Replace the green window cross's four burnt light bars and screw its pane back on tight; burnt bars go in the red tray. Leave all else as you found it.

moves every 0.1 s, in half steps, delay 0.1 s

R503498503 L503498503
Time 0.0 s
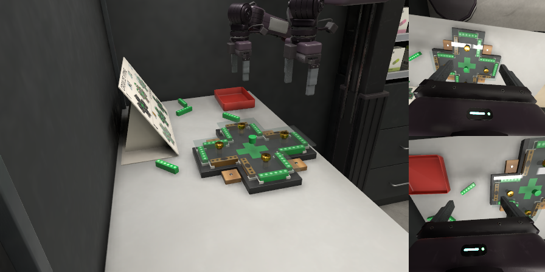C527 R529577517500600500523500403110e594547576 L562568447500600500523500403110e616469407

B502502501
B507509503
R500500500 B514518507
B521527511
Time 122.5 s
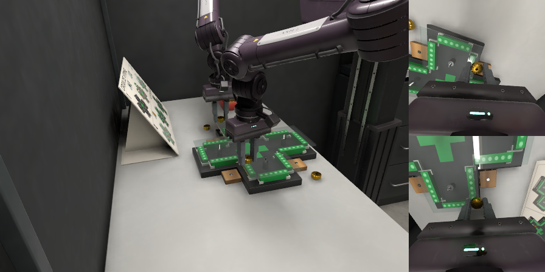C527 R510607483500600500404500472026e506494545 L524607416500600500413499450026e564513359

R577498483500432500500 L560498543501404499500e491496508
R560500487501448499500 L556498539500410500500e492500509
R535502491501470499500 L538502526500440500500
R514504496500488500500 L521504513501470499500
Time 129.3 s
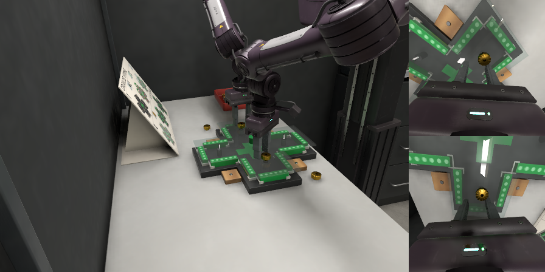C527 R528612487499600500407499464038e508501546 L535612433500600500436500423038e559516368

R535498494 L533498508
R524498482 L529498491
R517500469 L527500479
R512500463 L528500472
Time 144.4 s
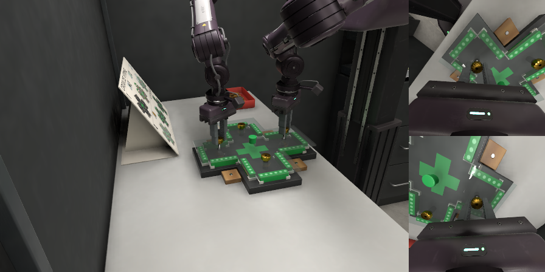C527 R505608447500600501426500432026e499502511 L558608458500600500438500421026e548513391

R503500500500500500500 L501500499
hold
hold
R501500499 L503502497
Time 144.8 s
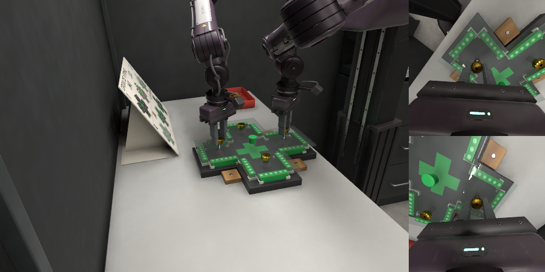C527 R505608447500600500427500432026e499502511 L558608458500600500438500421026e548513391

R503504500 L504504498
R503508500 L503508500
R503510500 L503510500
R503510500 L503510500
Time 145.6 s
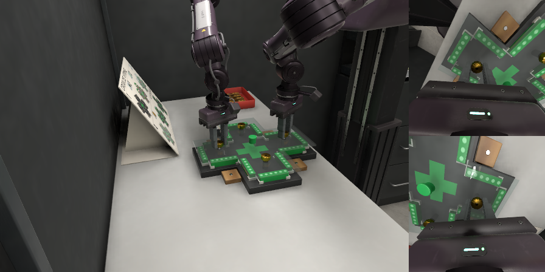C527 R504611447500600500412500452026e500505511 L558611458500600501421500439026e548514391

R503500500500602500500 L501500501500600500500
R503500500500564500500 L503500500500564500500e495488506
R503500500500522500500
L503500500500504500500
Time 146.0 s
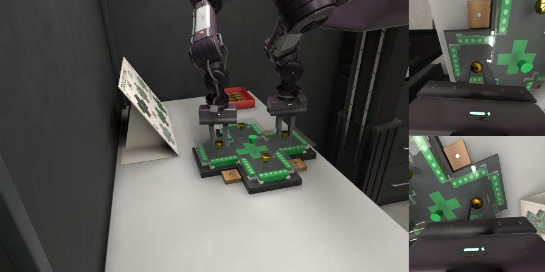C527 R504611447500600500400500508026e501510514 L558611458500600500400500492026e545507394

hold
hold
R503500500500500500511 L503500500500500500511
hold
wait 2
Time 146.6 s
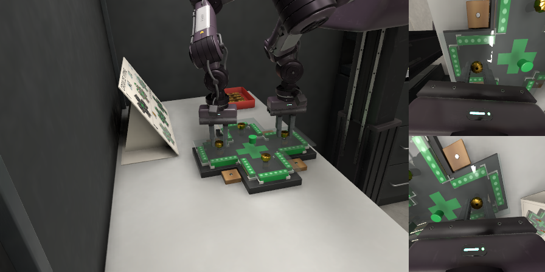C527 R504611447500600500400500509026e501510514 L558611458500600500400500493026e545508394

hold
L501500499
R503498500500498500500 L501500501500496500500
R504498514500484500500 L499500516500484500500
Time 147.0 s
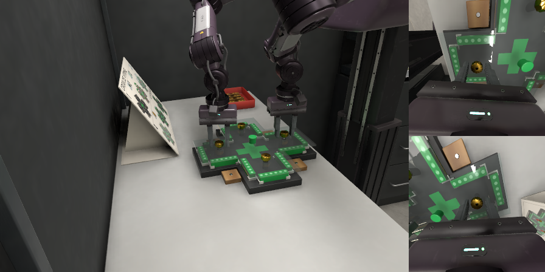C527 R504612448500600500400500509037e501510514 L558612458501600500400501493037e545508395

R506498529500470500500 L500498530500472500500
R515498532500466500500 L509498532500466500500
R524500527500464500500 L521500527500464500500
R528500514500464500500 L527500518500462503500
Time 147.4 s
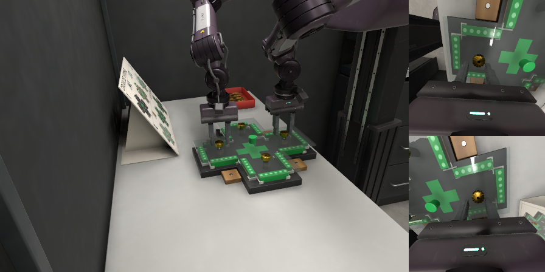C527 R506612452501600500400501490037e501508518 L559612463501600500403501475037e545511398

R527498503500466500500 L527500508500466503500
R525498496501480501500 L525498499500480500500
R526498486 L526500489
R524498473 L525500475e501496484
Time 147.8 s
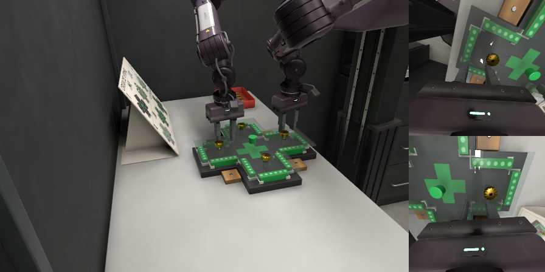C527 R510612455500600501405500468037e501508518 L563612467500600501411500453037e547516399

R519498461 L522500463e499492477
R512498457 L515500460
R505498461 L508500464
R493498472497500500500 L494500471
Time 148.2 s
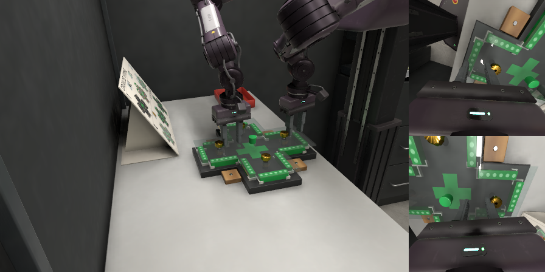C527 R515612450500600501405501468037e501509512 L568612462500600501412501453037e548515395

R482498478 L484500475
R472498486499500501500 L473500482
R467498492 L470500489
R470498503 L470500500
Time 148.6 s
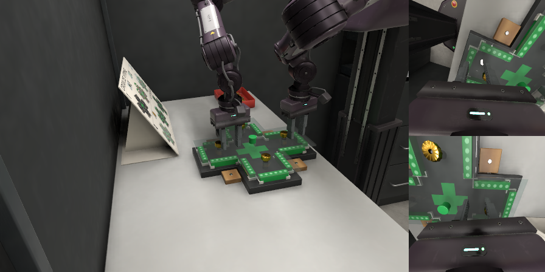C527 R513612444501600500406501467037e501509509 L567612456501600500412501453037e548514391

R475498516 L472500513
R480500531 L477498528
R487500542 L485498538
R497500543 L492498539
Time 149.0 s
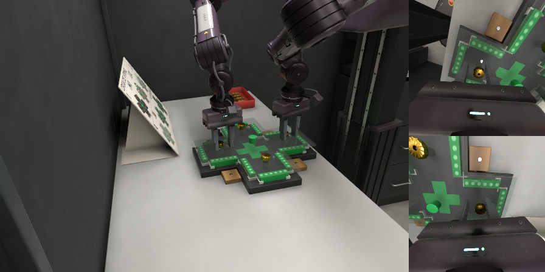C527 R507612445500600500406500467038e501508511 L561612457500600500412500453038e547513392

R505498534 L499498534
R516498527 L512498529
R528498520 L524498524
R537498512 L533498517
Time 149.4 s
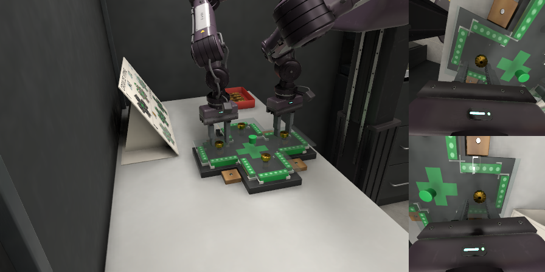C527 R505612453499600500405499468038e501507518 L558612463500600500412499453038e547514398

R541498502 L537498506e500500506
R532500488 L531498493
R523500477 L524498479
R517500467 L518498468
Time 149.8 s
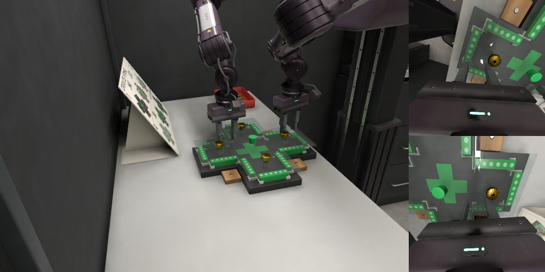C527 R512612455500600501405500468037e501508518 L565612467500600501412500453037e547515400

R511500461 L514500464
R504500463 L509500465
R498500469 L501500469
R484500475 L487500472
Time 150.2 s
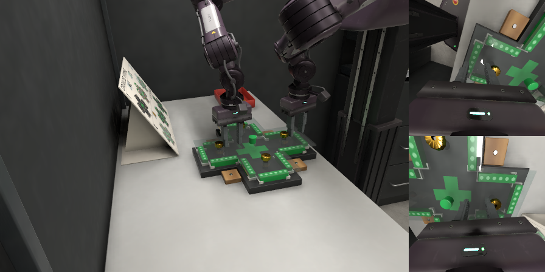C527 R515612448500600501405501467036e501509512 L569612461501600501412501453037e548515395

R475500483 L477500477
R468500490 L469500486
R470498500 L470500495
R475498513 L472500510
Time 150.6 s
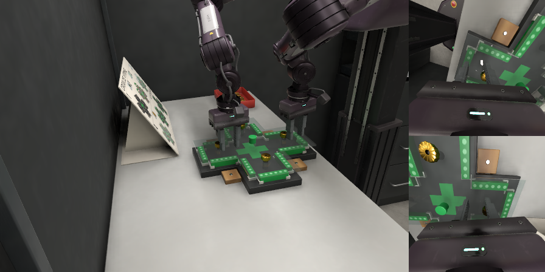C527 R511612444501600500406501467037e501509509 L566612456501600500412501453037e548514390

R479500527 L476498524
R484500539 L482498535
R493500544 L488498540e493498526
R504500538 L496498537e494498524
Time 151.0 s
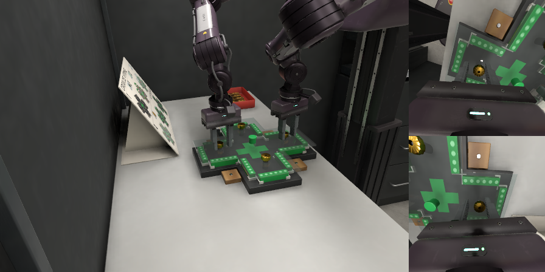C527 R506612447500600500406500467038e501508513 L560612458500600500412500453038e547514393

R510498531 L507498531e498504520
R525498523 L520498526e499506516
R536498516 L534498519e501506514
R541498505 L539498508
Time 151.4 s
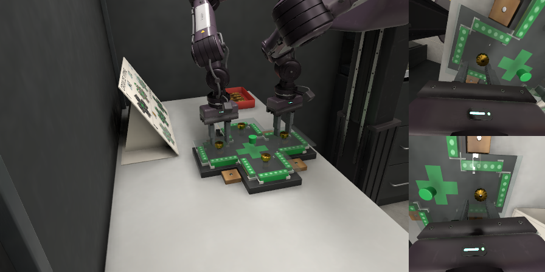C527 R506612454499600500405499468038e501507518 L559612465500600500412500453038e546514399

R534500492 L532498497
R523500480 L526498483
R517500469 L520500472
R512500463 L514500467
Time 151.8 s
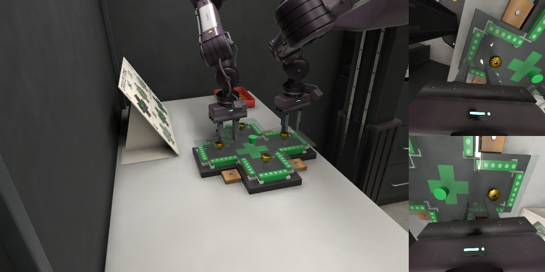C527 R513612454500600501405500468037e501509517 L566612466500600501411500453037e547516399

R508500464 L511500467
R500500467 L504500469
R490500472500498500500 L494500471499496501500
R480500480499486501500 L483500474499484501500
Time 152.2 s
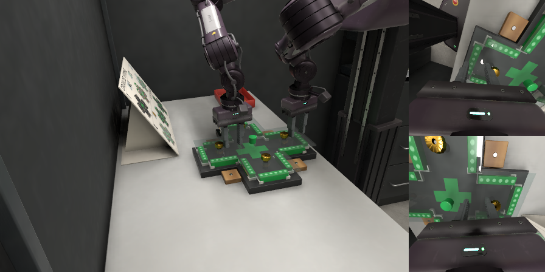C527 R515612447501600501405501467036e501510511 L569612460501600501412501453037e548515394

R475500486499472501500 L476500479499472501500
R471500493500464500500 L469500486500464500500
R469498499500464500500 L470500495500464500500e502498486
R474498514499464501500 L472500507499464501500
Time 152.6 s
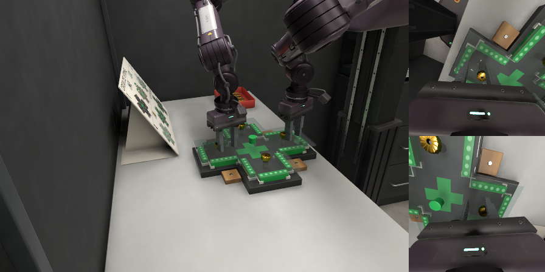C527 R509613444500600501413501451037e501508508 L564612455500600501422501438037e549515388

R479496524499468501500 L476498521499466501500
R490498518500480500500 L487498518500480500500
hold
R501498499
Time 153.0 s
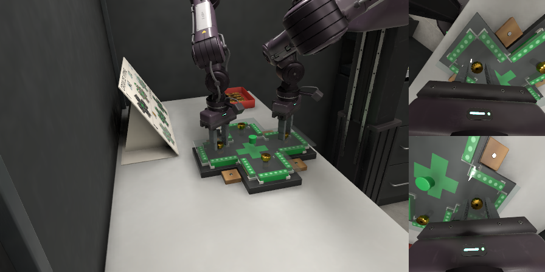C527 R505612447500600500426500432037e500505510 L558612458500600500438500422037e549517390

hold
hold
hold
R501498501500500500463 L503498500500500500463
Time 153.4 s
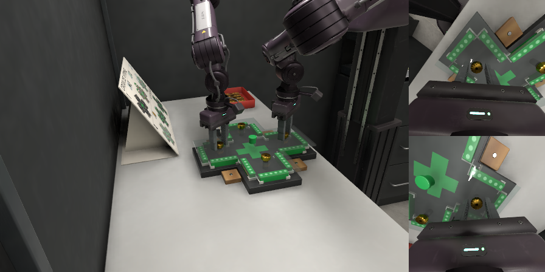C527 R504612447500600501426500432037e500505510 L558612458500600500438500422037e549517390

hold
hold
hold
R504500498
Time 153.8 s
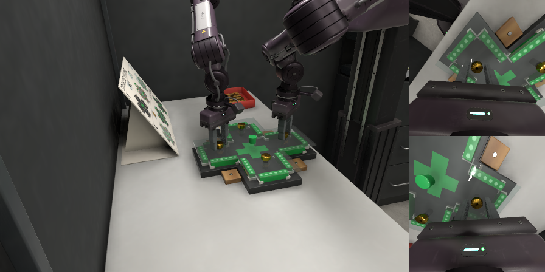C527 R504612448500600500427500432037e500505511 L558612458500600500438500422028e549517390

L503500500
hold
hold
R504500498500524500500 L503500500500524500500
R504500498500566500500 L503500500500566500500
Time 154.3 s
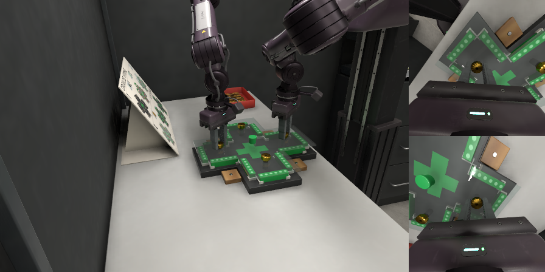C527 R504612447500600501426500432026e500505510 L558612458500600500438500422026e549517390

R504500498500594500500 L503500500500594500500e480462517
R504500498500604500500 L503500500500602500500
R504500498500590500500 L503500500500588500500
R504500498500562500500 L503500500500560500500e497494500
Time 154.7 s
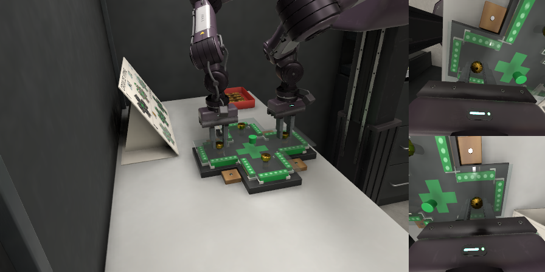C527 R504612448500600501401500487026e501510513 L558612458500600500404500472026e546510394

R503500497500542500500 L503500500500540500500
R503500497500536500500 L503500500500534500500
R503500497500536500500 L503500500500534500500
R503500497500536500500 L503500500500534500500e501502496
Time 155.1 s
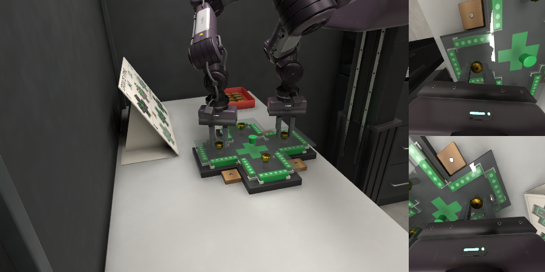C527 R504612448501600501403500525026e502512514 L558612458500600500400500510026e545508395

R503500497500550500500 L503500500500550500500e504508490
R503500497500578500500 L503500500500578500500e501502496
R503500497500598500500 L503500500500598500500e499498499
R503500500500606500500 L503500500500604500500e501502496
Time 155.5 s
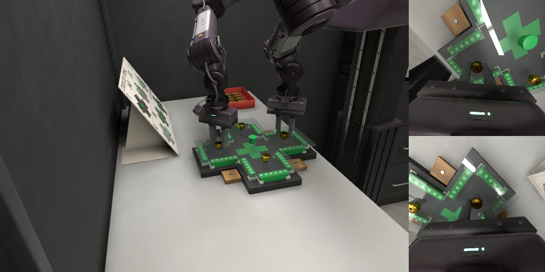C527 R504612447501600501422500562026e504515515 L558612458500600500413500549026e545509395

R503500500500590500500 L503500500500590500500
R501498499500472500500 L501498499500474500500e499496499
hold
hold
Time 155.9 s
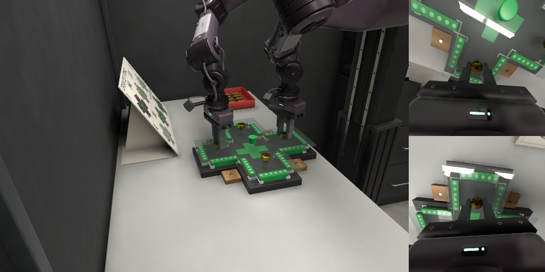C527 R504612447501600500449500586026e505518516 L558612458500600499437501578026e545508395

R501498499
hold
R501498499500514500500 L501498499500512500500
R501498499500554500500 L501498499500554500500e500498497
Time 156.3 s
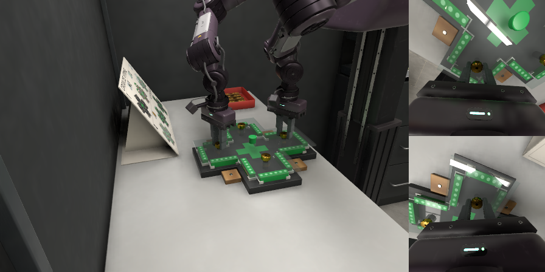C527 R504612447501600500442500581026e505517516 L558612458501600500431501572026e545509395

R501498499500594500500 L501498499500594500500e504508493
R503498500500484500500 L503500500500484500500e499496499
hold
hold
